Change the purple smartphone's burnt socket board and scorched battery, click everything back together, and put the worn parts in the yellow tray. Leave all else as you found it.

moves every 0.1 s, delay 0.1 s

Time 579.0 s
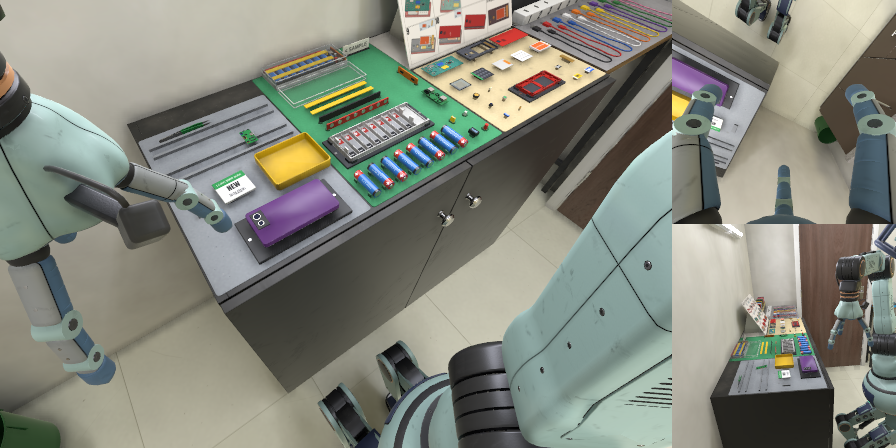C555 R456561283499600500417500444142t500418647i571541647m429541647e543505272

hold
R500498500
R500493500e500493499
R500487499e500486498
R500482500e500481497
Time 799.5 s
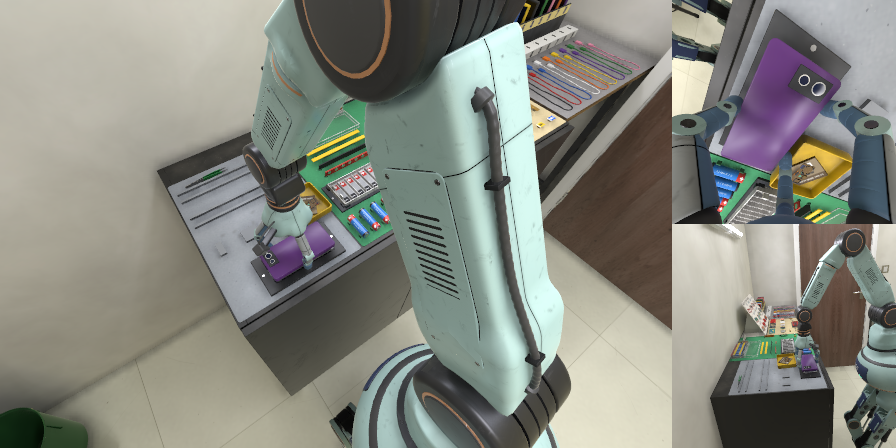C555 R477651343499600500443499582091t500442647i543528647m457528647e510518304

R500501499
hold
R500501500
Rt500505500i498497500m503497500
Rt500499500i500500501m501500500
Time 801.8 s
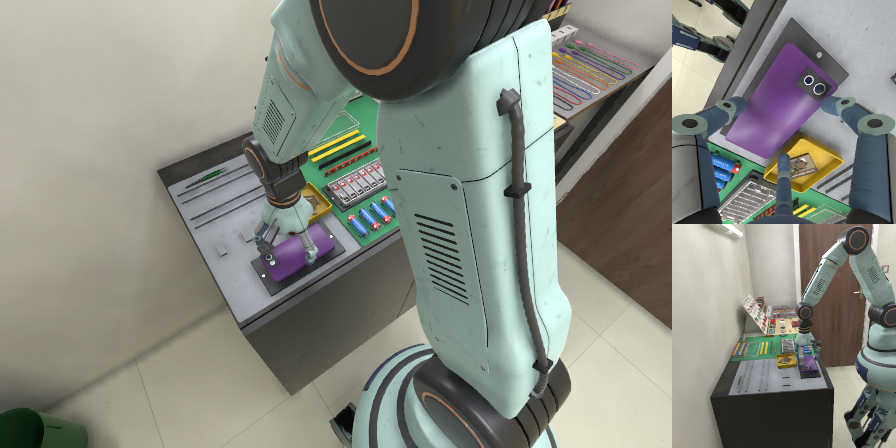C555 R478647342499600500430499571089t500446647i545526647m455526646e513516300

R502499498500488500500t500504500i489494500m510494500
R502500497500488499500t500506500i490494500m510494500
R502500497500488499500t500509500i496497500m504497500
R502499498500488500500t500512500i496497500m504498500
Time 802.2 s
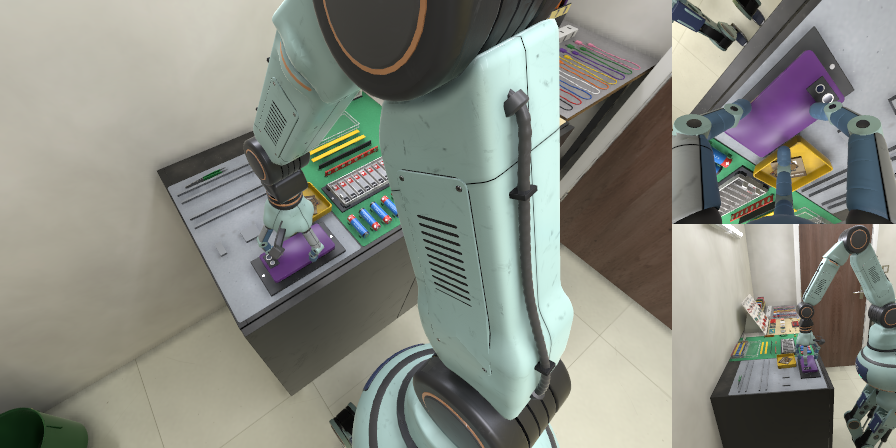C555 R479646341500600500417500556066t500455647i534519647m466519647e513515300

R502500498500488500500t500504500i499499500m501499500
R502501498500489500500t500502499i492496499m507496499
R501503498500493500500t500505500i498499500m502499500
R501504499500497500500t500504499i497499499m503499499
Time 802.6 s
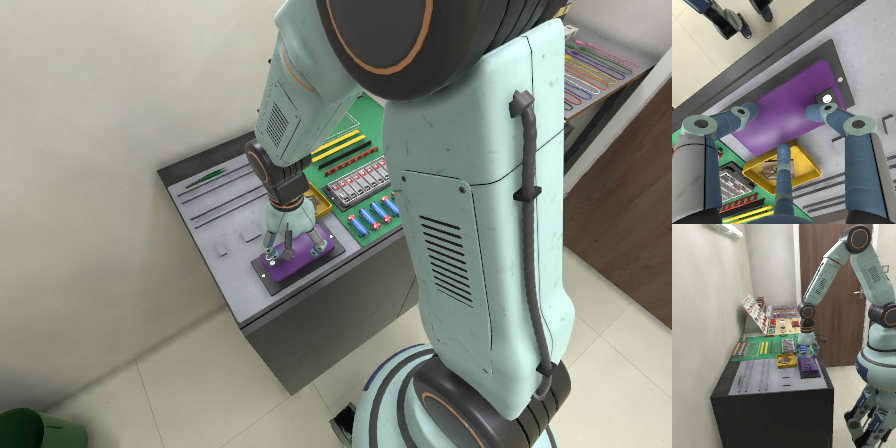C555 R480647340499600500410499544056t500460646i529517646m470517646e514515299

R500503500t500504500i502501500m499501500
hold
Rm498501501
hold
R500501500
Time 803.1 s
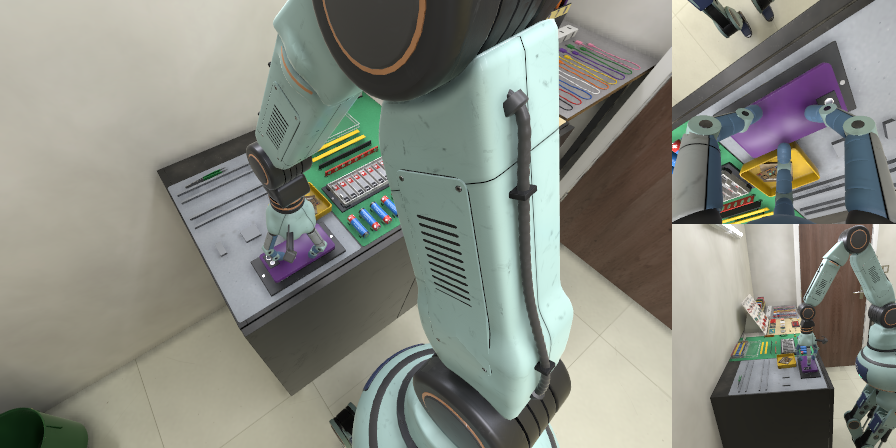C555 R480648340500600500410499544056t500464646i531518646m469518647e513515300

R500505500
R500509500
R500511499
R500514499
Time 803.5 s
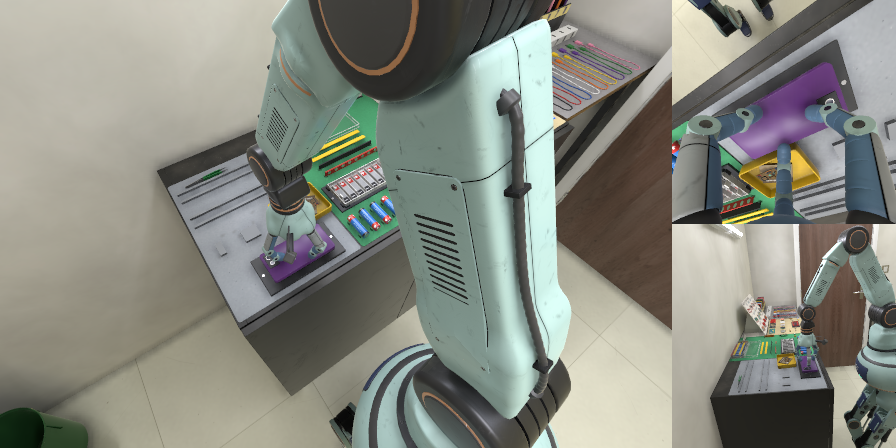C555 R479649341499600501410499544056t500464646i531518645m469518646e512516301

R500514499t500502500i497499500m503498500
R500514499t500505499i493496499m507496499
Rt500509499i489494498m511493498
hold
R500513499t500508499
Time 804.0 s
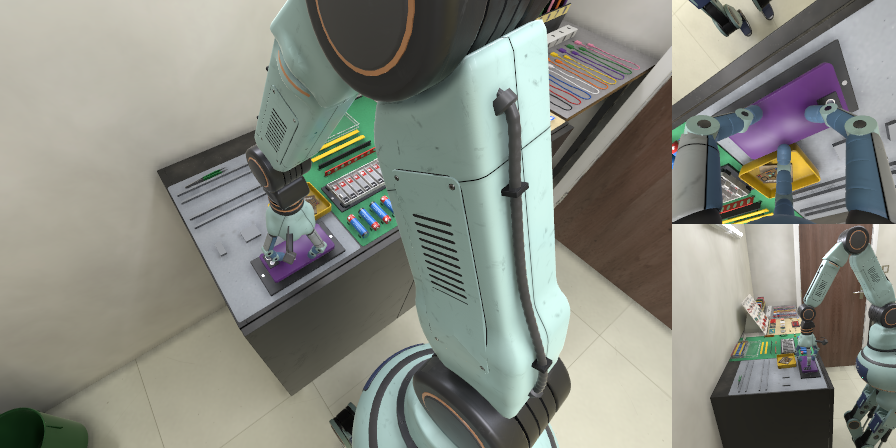C555 R479649341500600501410500544049t500465645i526515644m472517644e512516301

R498506500
R498499500t500504501i501500501m501499501
R498493500t500502501i504502502m497501502
R499488500t500494502i510506503m491506503
